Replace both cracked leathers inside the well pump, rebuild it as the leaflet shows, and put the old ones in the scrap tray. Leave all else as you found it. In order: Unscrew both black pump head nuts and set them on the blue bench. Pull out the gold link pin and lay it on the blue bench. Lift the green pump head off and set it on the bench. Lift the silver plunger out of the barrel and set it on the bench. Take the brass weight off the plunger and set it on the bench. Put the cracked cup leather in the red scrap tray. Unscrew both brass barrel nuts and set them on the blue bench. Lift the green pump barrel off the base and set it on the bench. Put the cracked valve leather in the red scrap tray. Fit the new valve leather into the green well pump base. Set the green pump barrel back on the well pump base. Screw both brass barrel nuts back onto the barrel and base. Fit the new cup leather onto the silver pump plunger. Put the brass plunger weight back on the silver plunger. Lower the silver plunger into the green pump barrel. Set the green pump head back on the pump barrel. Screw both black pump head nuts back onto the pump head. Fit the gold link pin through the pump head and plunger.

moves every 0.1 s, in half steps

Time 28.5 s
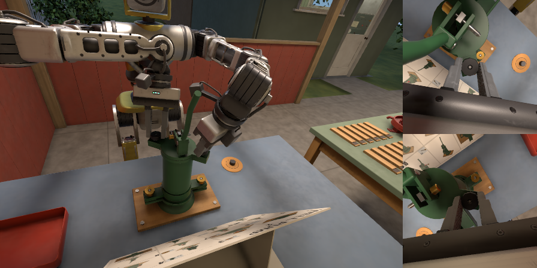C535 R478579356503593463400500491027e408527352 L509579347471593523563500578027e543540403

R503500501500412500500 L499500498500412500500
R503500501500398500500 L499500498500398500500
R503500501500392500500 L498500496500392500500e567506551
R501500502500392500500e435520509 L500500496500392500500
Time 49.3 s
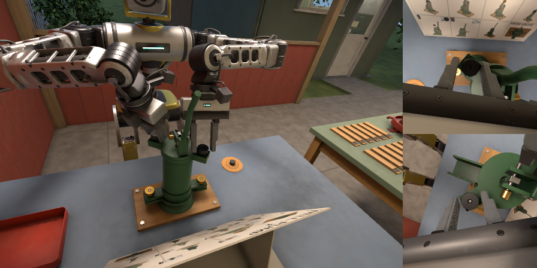C535 R479578357521593531583500444037e397540352 L510578345508593463402500480038e558531415

R500500500500520500500e487490502 L497500499500520500500
R502500499498564501500 L497500499500564500500
R501500497498598501500 L498500501500598500500e531514529
R501500497499608498500 L498500501500606500500
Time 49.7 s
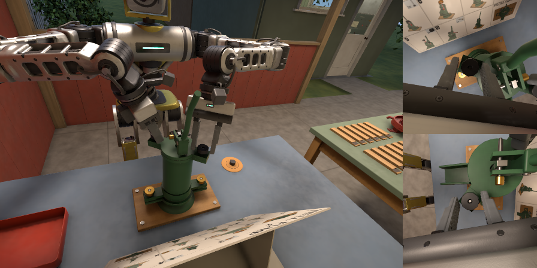C535 R479578357533593516545500411037e391538353 L510578345489593464404500529038e562533418

R501498497501606497500 L498500501500606500500
R501500497502604499500 L498500501500604500500
R501500497503604501500e507472501 L498500501500604500500
R501500497500604500500 L496500502500604500500
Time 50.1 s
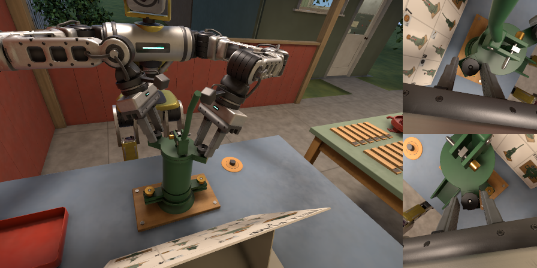C535 R479578356536593489471500404037e387534354 L509578346467593482451500587038e563538418

R499500498500604500500 L499500503499604498500
R499500498502608499500 L499500503499608498500
R498500496502614499500e570470496 L499502503500614500500e438494449
R496500497500612500500 L499502503500612500500
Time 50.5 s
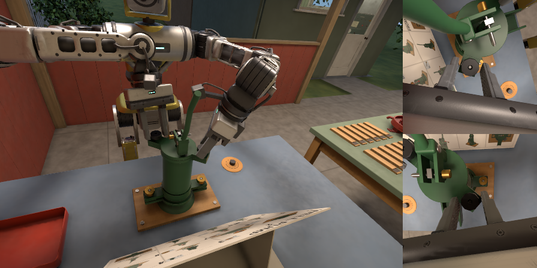C535 R479578355517593467411500455037e398528352 L509578346464593512529500596038e553539409

R497498499500604500500 L501500502497604499500
R498500501500578500462 L501500502497578499462
R498500501500538500500 L503500501500538500500
hold
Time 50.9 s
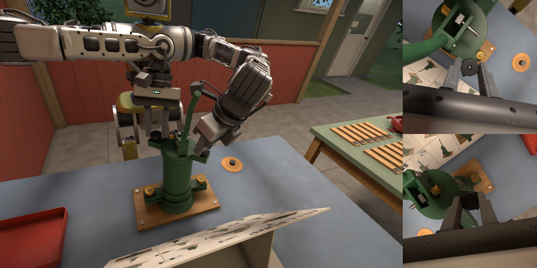C535 R478578355500593462400500498028e410526353 L509578347472592526568500573029e541538402

hold
R500500500500484500500 L500500500499484498500
R501500502500456500500e468500498 L499500498499456498500
R501500502500428500500 L501500497500428500500e555506533
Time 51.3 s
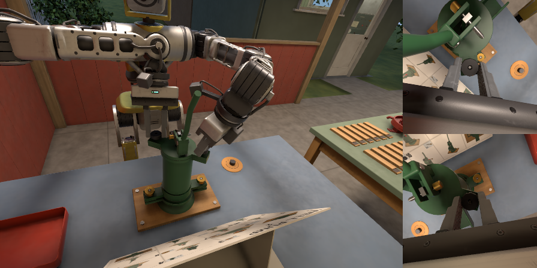C535 R478578356508593463403500477028e407526353 L509578347468593519552500586028e545538404

R501500502502406499500 L501500497500406500500
R502500504502394499500 L500500496500394500500
R502500504500392500500 L501500497500390500500
R502500504500392500500e443520507 L503500496500390500500e550488546
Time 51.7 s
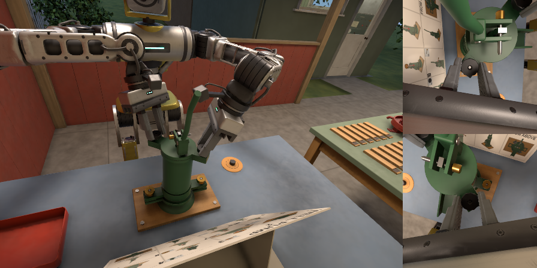C535 R479578356531593480445500416028e393531353 L509578346464593491477500597028e558540414

R500500504500394500500 L503500496500394500500
R499500503500396500500 L503500496500396500500
R499500503500396500500 L503500496500396500500
R499500503500396500500 L504500498500396500500e499470503
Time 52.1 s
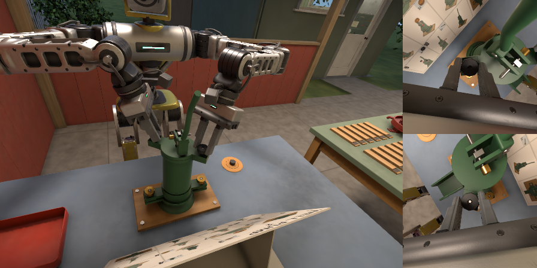C535 R479578357537593507519500402028e387536354 L509578346480593468416500554028e564536420

R497500504500396500500 L504500498500396500500
R496500502500396500500e538514492 L504500498500396500500
R496500502500412500500 L504500500498412501500
R498500501500438500500 L503500501498438501500
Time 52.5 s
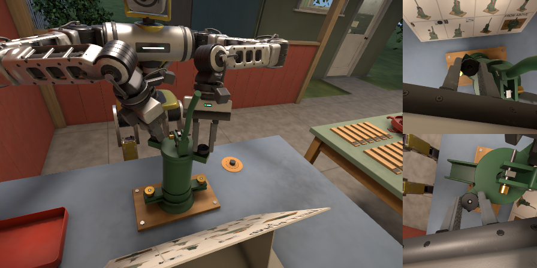C535 R479578357524593529577500436028e394539352 L510578345504593462401500490028e560531416

R498500501500466500500 L502500499500466500500
L502500499500486500500
hold
R500500500500500500500
